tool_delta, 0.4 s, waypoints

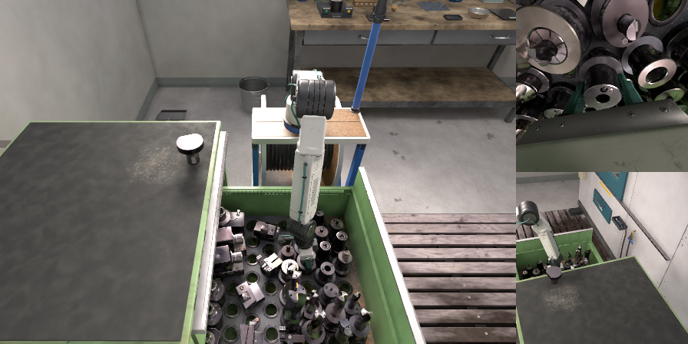R 193 1104 624, 21 98 1, -2 -1 100, 55. Camera 1185, 0 71 71, 100 0 0

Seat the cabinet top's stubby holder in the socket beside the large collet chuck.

R503500513498499490490
